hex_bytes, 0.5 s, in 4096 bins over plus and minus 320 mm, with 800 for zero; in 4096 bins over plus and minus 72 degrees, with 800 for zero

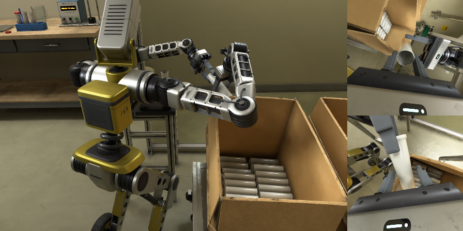R 186 542 1133, -22 90 37, 86 0 51, 58. L 149 513 1185, 47 46 -75, 24 -89 -39, 41. Base. Camera 1483, -2 51 86, 100 4 0

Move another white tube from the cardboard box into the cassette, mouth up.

5A18438087C57DF9697847D07DB59A8E28137DCBDD800800800
